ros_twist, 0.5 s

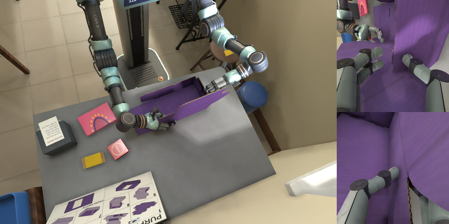R 651 -115 48, 21 87 -45, 93 -3 37, 0, tips 0 2 139, 12 20 146, -12 11 145. L 626 92 153, -3 -79 -62, 2 62 -79, 32, tips 0 25 146, 12 -24 147, -12 -24 147. Base. Camera 832 -322 895, -25 24 -94, 45 89 11

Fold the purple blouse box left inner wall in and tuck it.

right_twist: {linear: {x: 0.000, y: 0.000, z: 0.000}, angular: {x: 0.00, y: 0.00, z: 0.00}}
right_gripper: {position: 0.000}
right_thumb: {thumb_x: 0.000, thumb_y: 0.000, thumb_z: 0.000}
right_index: {index_x: 0.000, index_y: 0.000, index_z: 0.000}
right_middle: {middle_x: 0.000, middle_y: 0.000, middle_z: 0.000}
left_twist: {linear: {x: -0.024, y: 0.145, z: 0.028}, angular: {x: 0.00, y: 0.00, z: 0.00}}
left_gripper: {position: 0.049}
left_thumb: {thumb_x: 0.000, thumb_y: 0.021, thumb_z: -0.001}
left_index: {index_x: 0.000, index_y: -0.013, index_z: 0.000}
left_middle: {middle_x: 0.000, middle_y: -0.015, middle_z: 0.000}
cmd_vel: {linear: {x: 0.000, y: 0.000}, angular: {z: 0.000}}
